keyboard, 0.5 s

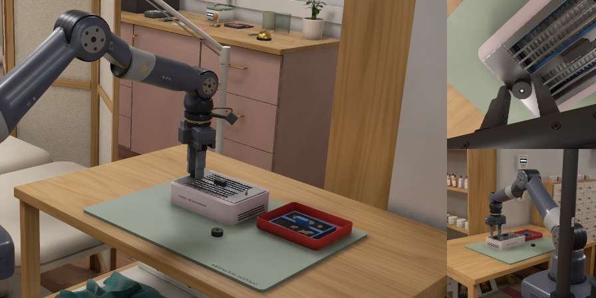R -32 610 1738, 0 100 0, 46 0 -89, 35. Camera 688, 2 30 95, 100 -6 0

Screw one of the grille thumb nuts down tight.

> q60
